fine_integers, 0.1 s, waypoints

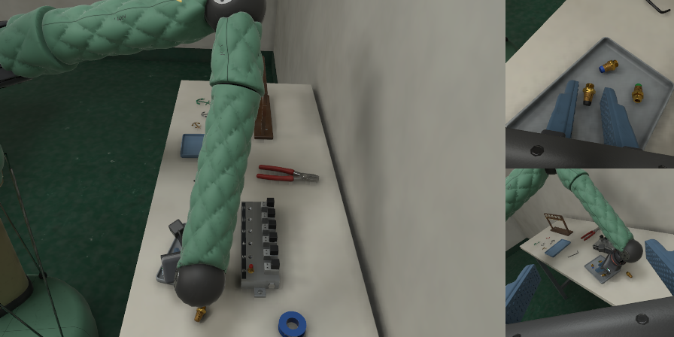R 648 -93 1227, -5 98 -19, 100 3 -9, 110. L 575 336 831, -72 40 -57, 48 88 0, 25. Camera 1085 -32 1563, -52 58 -62, 72 69 5
64815,-9286,122685,-13556,-13029,-10183,11000,57453,33586,83055,-5474,-21261,-2863,2466

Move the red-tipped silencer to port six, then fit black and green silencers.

64865,-9180,122725,-13549,-13032,-10192,11000,57244,33801,82100,-5638,-21255,-2926,2467
